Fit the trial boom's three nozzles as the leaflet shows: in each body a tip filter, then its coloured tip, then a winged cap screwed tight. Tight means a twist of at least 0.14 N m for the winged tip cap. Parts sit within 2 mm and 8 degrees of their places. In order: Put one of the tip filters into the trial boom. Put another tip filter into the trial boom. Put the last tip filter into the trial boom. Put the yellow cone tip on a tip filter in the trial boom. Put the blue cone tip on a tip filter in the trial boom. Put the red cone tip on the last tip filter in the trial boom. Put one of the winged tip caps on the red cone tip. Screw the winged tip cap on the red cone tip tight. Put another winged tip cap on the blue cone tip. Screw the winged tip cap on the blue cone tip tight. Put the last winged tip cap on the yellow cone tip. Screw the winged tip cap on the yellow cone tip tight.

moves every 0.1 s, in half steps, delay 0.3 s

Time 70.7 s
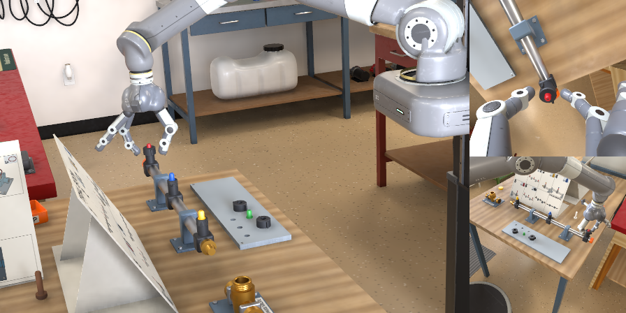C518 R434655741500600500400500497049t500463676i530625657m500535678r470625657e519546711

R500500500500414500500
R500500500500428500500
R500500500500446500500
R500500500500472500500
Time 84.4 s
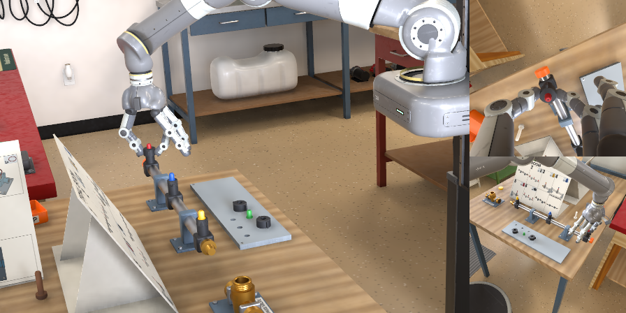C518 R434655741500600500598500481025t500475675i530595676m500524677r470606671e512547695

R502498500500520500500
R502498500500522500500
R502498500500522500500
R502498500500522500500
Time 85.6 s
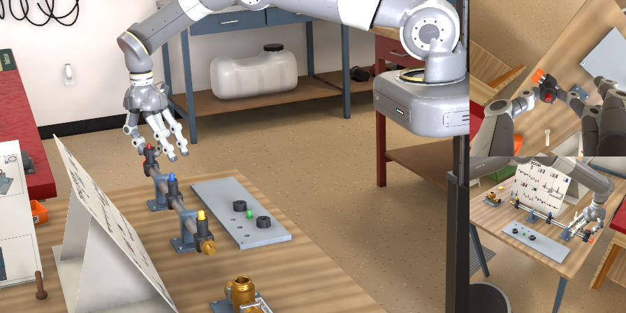C518 R434655741500600500580500439026t500475675i530595676m500524677r470606671e510548692

hold
hold
hold
Rt500518493m500473489
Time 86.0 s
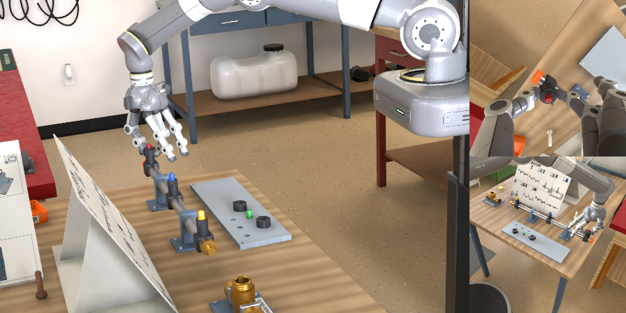C518 R434655742500600500579500439026t500475675i530595676m500524677r470606671e510548692

Rt500507498m500489497
Rt500499500m500501500
Rt500498500m500502500
R500500498t500497500m500503500
Rt500497500m500503500
Rt500495500i500514493m500505500r500508494
Rt500495500i500517491m500503500r500513490
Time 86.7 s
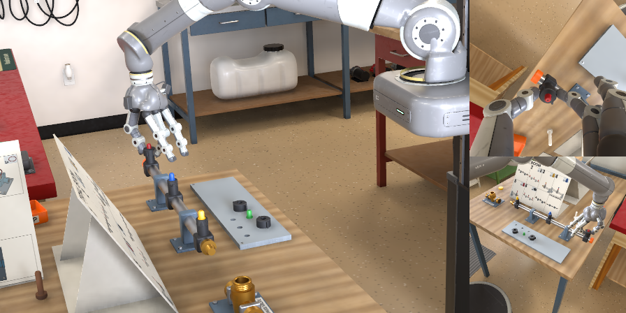C518 R434655741500600500579500439031t500472676i530595676m500527678r470606671e510548692

Ri500517490r500514489
Rt500498500i500516489r500511491
Ri500514490r500507494
R500492500i500511492
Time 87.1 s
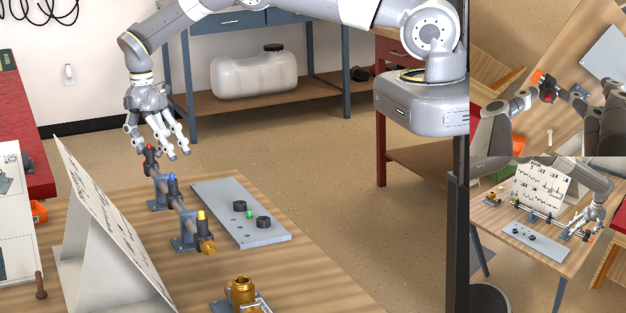C518 R434655741500600500579500439040t500467676i530610668m500531678r470617663e510548692

R500484500r500503498
R500468500i500502498
R504454497500498500500
R519452482500490500500i500503497
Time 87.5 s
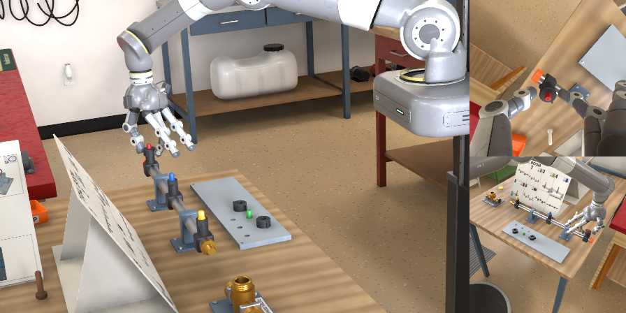C518 R434654741500600500579500439040t500467676i530624658m500531678r470624658e511547692

R542460462500478500500
R560480442500464500500
R572500430500454498500
R576514427500440498500
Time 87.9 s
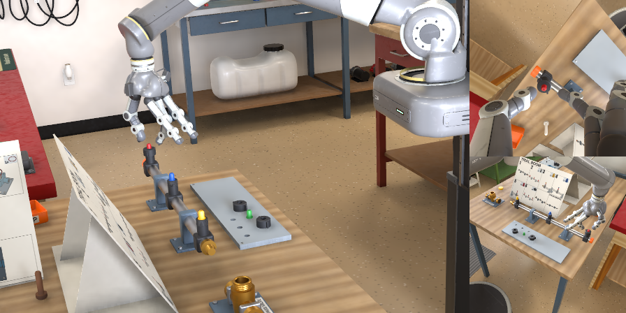C518 R438644737499600500584500446040t500467676i530622660m500531678r470625657e514535687

R576520429500428498500e542434486
R578524427500424498500e542444494
R576526429500424498500e538452495
R574530429500424498500e534462498
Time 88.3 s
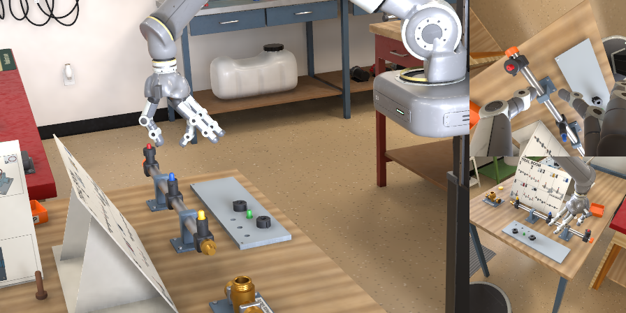C518 R455646722499600500599501488040t500467676i530622659m500531678r470625657e523518681

R574532429500424498500e531468500
R575536431500424498500e525476502
R571538434500424498500e517484503
R566542439500424498500e509492506
